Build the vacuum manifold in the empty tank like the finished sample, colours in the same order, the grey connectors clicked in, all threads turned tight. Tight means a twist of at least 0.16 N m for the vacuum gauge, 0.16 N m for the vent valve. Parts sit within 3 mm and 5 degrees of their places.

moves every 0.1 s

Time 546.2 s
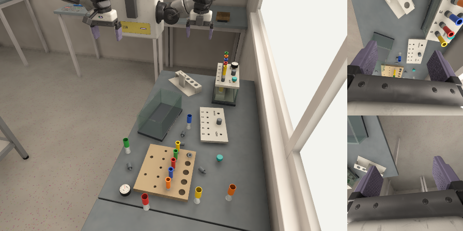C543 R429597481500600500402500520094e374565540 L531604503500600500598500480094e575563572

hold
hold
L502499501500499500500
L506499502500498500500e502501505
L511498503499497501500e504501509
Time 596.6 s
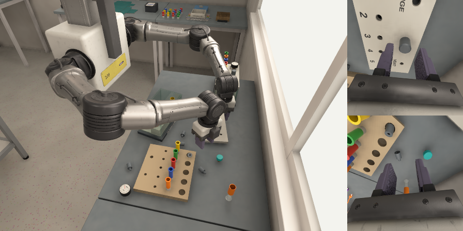C543 R533656379500600500581500559038e461590347 L556671435500600500600500494042e532608511

R529502446500513500500
R529503446499513499500
R529504447499512499500
R527506451499511500500
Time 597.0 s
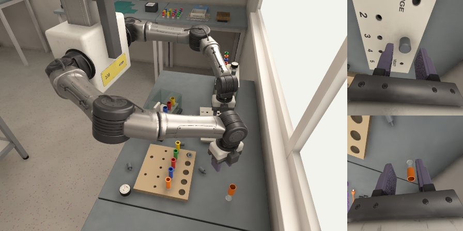C543 R545657356500600500590500543038e465595349 L556671435500600501600500494042e532608511

R524510459500510500500
R516514475500507499500
R508515489499504499500
R503510498499502500500
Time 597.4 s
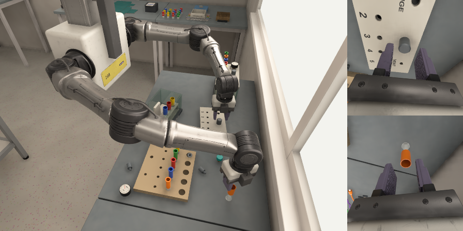C543 R552662343500600501595500532038e472602356 L556671435500600501600500494042e532608511

R501503500
hold
hold
R500508501 L500509500
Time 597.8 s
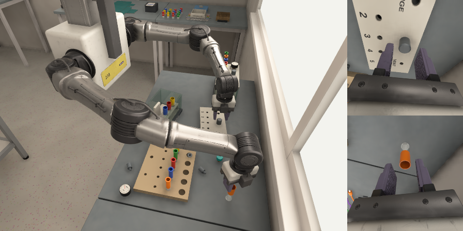C543 R552663343500600500595500532038e473603356 L556671435500600500600500494042e532608511

R500516501 L500518501
R500519501 L500521501
R501516500 L500518500
R501509500 L500511500
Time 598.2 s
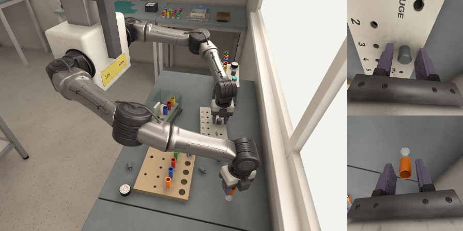C543 R553670343500600500595500532038e474607357 L556679435500600501600500494042e532613510

hold
L500500500499500501500
R500499500500500500480 L500500500499500501460
L500500500500500500460
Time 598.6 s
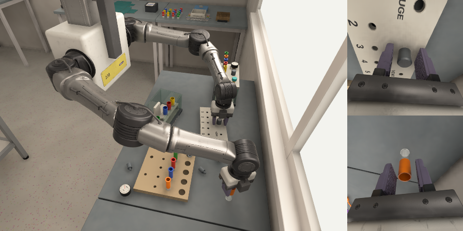C543 R553671344500600500595500532038e474607357 L556680435500600500600500494042e532614511

R500500500 L500500500500500500460
hold
hold
L500500500500500500467
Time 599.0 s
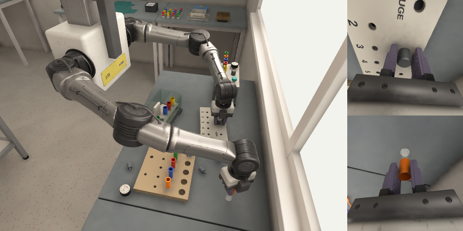C543 R553670343500600500595500532021e474607357 L556680435499600500600501494024e532614511

hold
hold
hold
hold
R499488502500498500500
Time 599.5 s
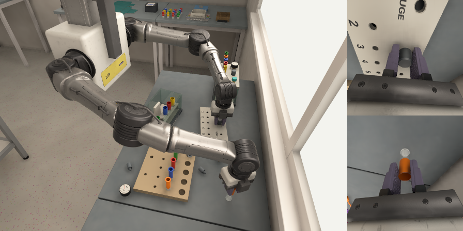C543 R552670344500600500595500532021e474607357 L556680435499600500600500494023e532614511

R496476506500497500500e493480493
R488469517500495500500
R478469530500493500500
R470474541500492500500
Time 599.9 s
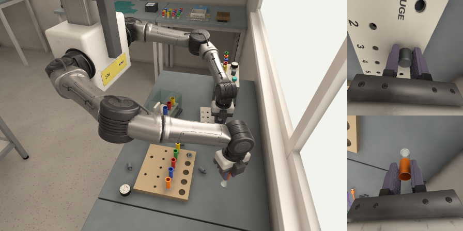C543 R546657353500600499592500540021e467597351 L556680435500600500600500494023e532613511

R465480548500491500500
R463485551501491500500
R463487552501491501500
R463488552501491501500e486482495
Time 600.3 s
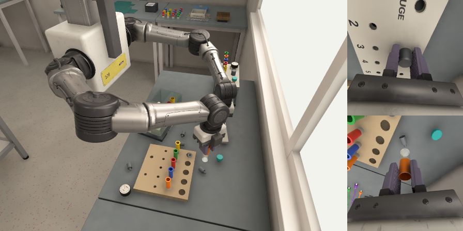C543 R530651374500600499585500552021e457588344 L556680435500600500600500494023e532613511

R463488553501491500500e490483498
R463488552500491500500
R464487552500490501500
R464488552501491501500
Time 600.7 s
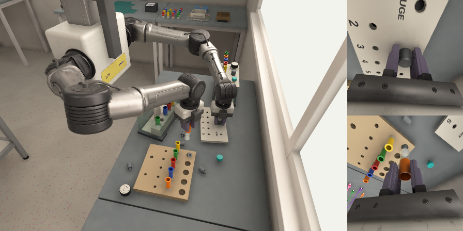C543 R514646396500600499577500563021e454581344 L556680435500600500600500494023e532613511

R463488552501491501500
R463488552501491501500
R464487553500491500500e513482517
R465490551500491500500e516481521
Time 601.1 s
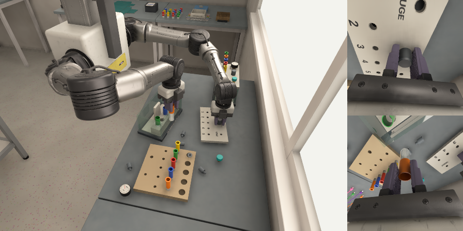C543 R498641418501600499569500573021e457575348 L556680435500600500600500494023e532613511

R467494547501491501500e518485522
R475502536501493501500
R484510523501496500500
R493521511501498500500
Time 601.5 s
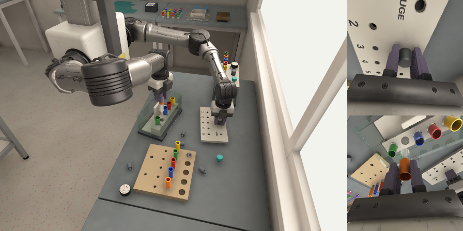C543 R488643431501600500562500578021e464571356 L556680435500600500600500494023e532613511

R498530503
R500531501
R500525501
R500514500
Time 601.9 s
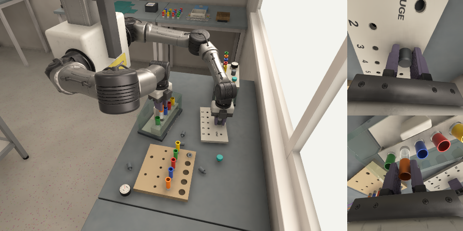C543 R488655431500600500562500579021e468579357 L556680435500600500600500494023e532613511

hold
hold
hold
R501501500
R501503500499499500500
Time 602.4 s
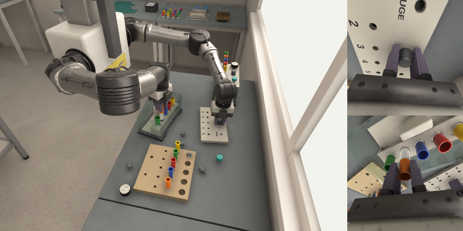C543 R488655431500600500562500579021e469579357 L556680435500600500600500494023e532613511

R501505500499494500500
R500505500500488500500
R500505500500486500500
R500505500500486500500e501501500
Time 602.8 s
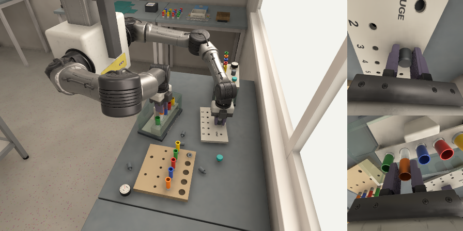C543 R488657431500600500548500588021e470581357 L556680435500600500600500494023e532613511

R500508500500490500500
R500510500500495500500
R500513500500498500500
R500514500
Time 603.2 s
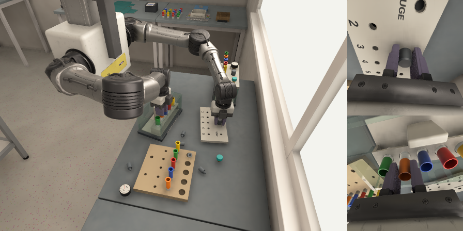C543 R488662431500600500541500591021e471583358 L556680435500600500600500494023e532613511

R500512500
R500508500
R500504500
hold
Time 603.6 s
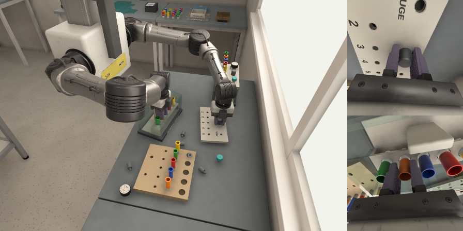C543 R488665431500600500541500591021e472586358 L556680435500600500600500494023e532613511

hold
R500500500500500500506
hold
hold
hold
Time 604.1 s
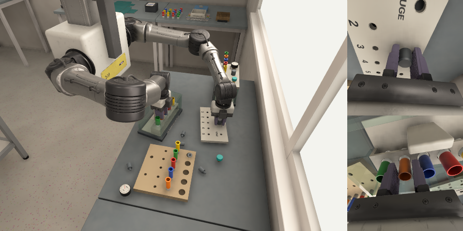C543 R488665431500600500541500591027e472586358 L556680435500600500600500494023e532613511

hold
hold
hold
hold
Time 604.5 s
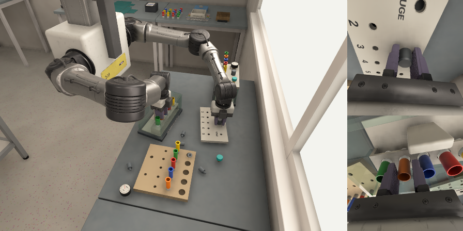C543 R488665431500600500541500591027e472586358 L556680435500600500600500494023e532613511

hold
R500488500 L500494500500505500500
R501477499 L500487500500510500500
R503475495 L500479499500516500500
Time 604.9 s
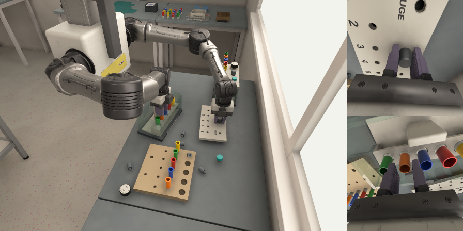C543 R489659431500600500541500591027e470583357 L556677435500600500599500484023e532612511

R508480489e488486493 L499475500500521500500e501484502
R518488475500503500500 L498474500500524500500
R528497461500506500500 L496475501500524500500
R534505451500509500500 L494475500500524501500
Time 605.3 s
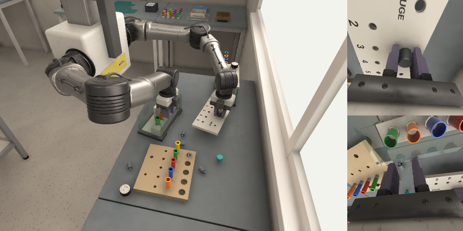C543 R498655418500600500546500589027e463581351 L555666436500600500587500450023e533606513

R536509447500511500500 L492476500500525501500
R537511446500511500500e485512485 L491477501500525500500
R537511446500511500500e490510490 L489478502501524500500
R537511447499511500500e495510494 L487479502501524500500
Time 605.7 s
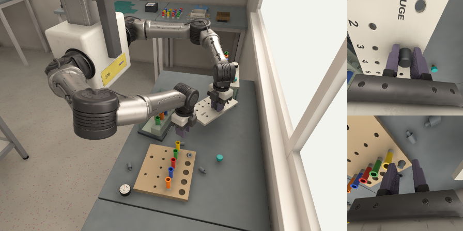C543 R514660396499600501560500580027e457586344 L550657436500600500563500422023e533602515

R538512447499511500500e499512496 L485480502500525500500e499486506
R538513447499511499500e503514499 L482483503500525500500
R536516449500511499500e508516502 L481484503500524500500
R532523455500510499500 L480487503500524501500
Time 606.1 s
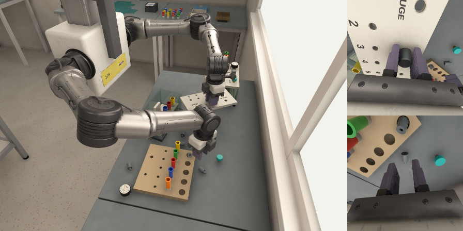C543 R529666373500600501572500569027e457592344 L542650437500600500530500405023e533597518

R527530464499509499500 L479488504500525501500
R517531478499507500500 L477491504501525500500
R508526491499505500500 L477493504501524500500
R502516498 L477494503500524500500e500496504
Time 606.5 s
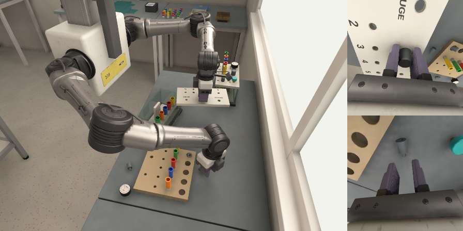C543 R535678365499600500579501562027e462600346 L533647438500600500493500400023e533595520

L477494503500525500500e500496504
L476496503500525500500e500497502
L476497504501524501500e500499501
L476498504501524500500e500499500
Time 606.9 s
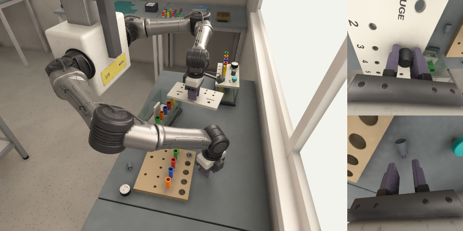C543 R535678365500600500579500562027e462601346 L522645440500600500457500410023e533594521

L476499503500525500500e500499500
L476498503500525500500e499497497
L476498504501525500500
L476498504500524500500
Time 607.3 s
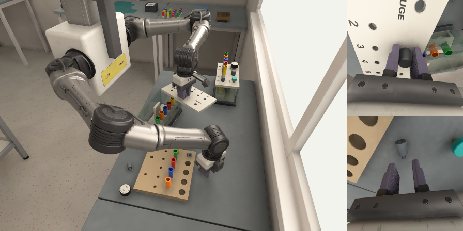C543 R535678365500600500579500562027e462601346 L512645441500600500426500432023e533594520

L476499503500524500500
L476499503500525500500
L476499503501525500500
L476500504501524500500
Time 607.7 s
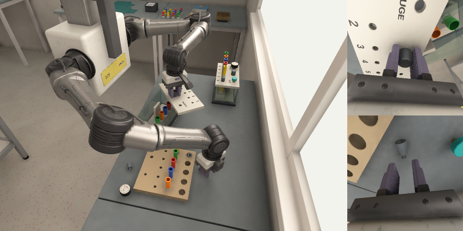C543 R535678365500600500579500562027e462601346 L501645442500600500407500464023e533594518

L476500504500524500500e499498494
L476500504500525500500e499499493
L477500503500525500500e498500490
L476501503500524500500e498502489
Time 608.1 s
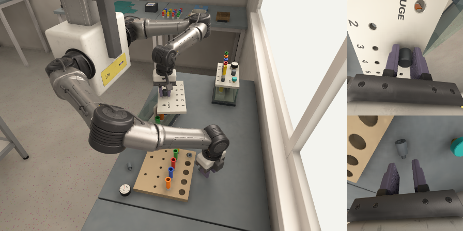C543 R535678365500600500579500562027e462601346 L491645444500600500400500501023e532595515

L476502503500524500500e498501489
L477503504500524500500e497501488
L479505503500523500500e498503489
L486507502500517500500
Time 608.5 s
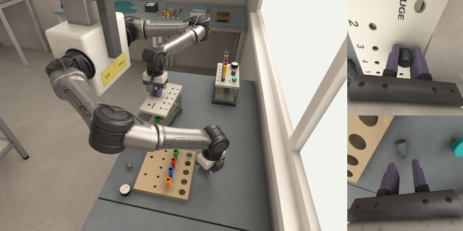C543 R535678365500600500579500562027e462601346 L481648445500600500406500535023e532596510

L494508501500510500500
L499506501500505500500
L500502500
L500499500
hold
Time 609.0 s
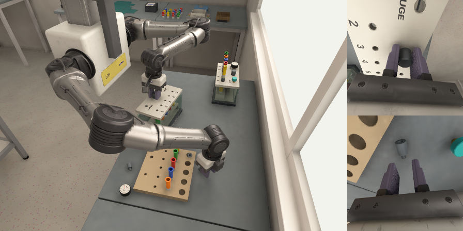C543 R535678365500600500579500562027e462601346 L480650445500600500409500541023e532598509

R500501500 L500499500
R501508500 L500502500
R501515500 L500504500
R500517500 L500504500
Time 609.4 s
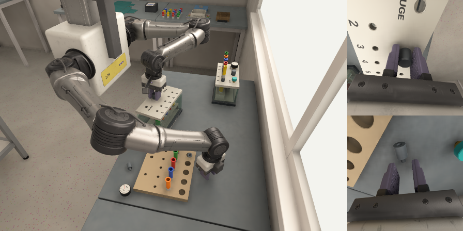C543 R536682365500600500579500562027e463603347 L480651445500600500409499541023e532599509

R499516500500500500473 L500503500500500499500
R500509500 L500503499
R500503499 L500503499
R500500499 L501503500
